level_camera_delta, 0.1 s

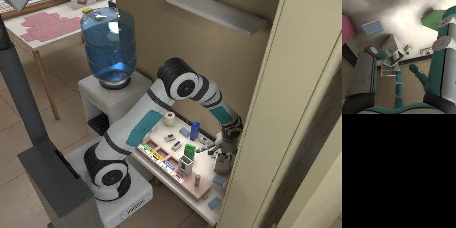R 270 1048 884, 0 96 27, 26 -26 93, 54, tips 0 -35 146, 112 -36 130, 20 28 147, -20 28 147, -110 -36 132. Base. Camera 1185, 2 68 74, 100 -3 0

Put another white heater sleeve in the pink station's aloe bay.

R501513500500499500501t500500500i502500499m500500500r500500500l496499496
